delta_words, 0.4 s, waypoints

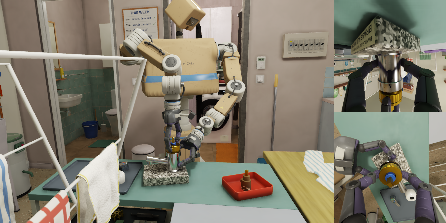R 14 316 845, 0 100 0, -44 0 -90, 44, tips 0 -30 145, 0 31 146. L 16 387 848, -61 42 -67, 74 1 -67, 44, tips 0 29 145, 0 -31 146. Base. Camera 448, -1 21 98, 100 3 0

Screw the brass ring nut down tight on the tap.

R left 1 away 1 cw 54 close 15t500532487i500454478 L right 2 down 5 tipright 1 close 15t500468486i500546478 B500500500
